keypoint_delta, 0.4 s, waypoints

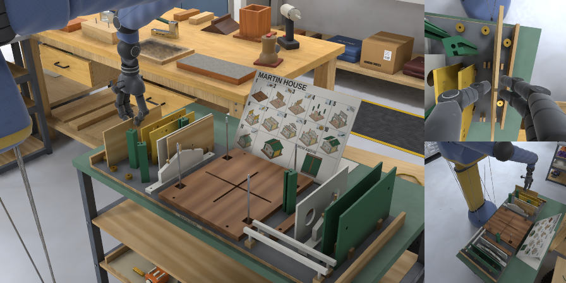R -304 820 1655, -5 100 3, -76 -6 64, 18, tips 0 -21 177, 15 19 178, -15 19 178. Base. Camera 968, -1 49 87, 100 3 0

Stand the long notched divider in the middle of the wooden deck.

R500500500491499508509501493t500507500i500494500m500494500 B500500500
